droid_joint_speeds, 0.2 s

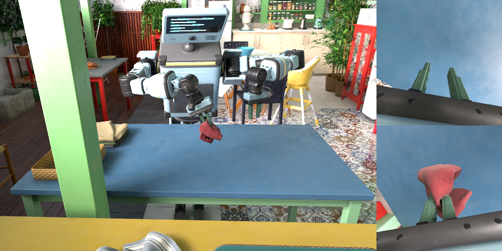R joints 114 11 -82 81 92 -73 74, 540 76 171, 4 42 -91, -8 -90 -42, 11. L joints 145 69 -118 129 -83 84 -98, 387 312 155, 0 1 -100, 42 -91 -1, 35. Torso joints 406. Base. Camera 1729 -19 663, -92 0 -38, 1 100 -2

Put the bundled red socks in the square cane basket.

[0.00, 0.00, 0.00, 0.00, 0.00, 0.00, 0.00, 0.94, 0.00, 0.00, 0.00, 0.00, 0.00, 0.00, 0.00, 0.68, 0.000, -0.022, -0.172, -0.02]
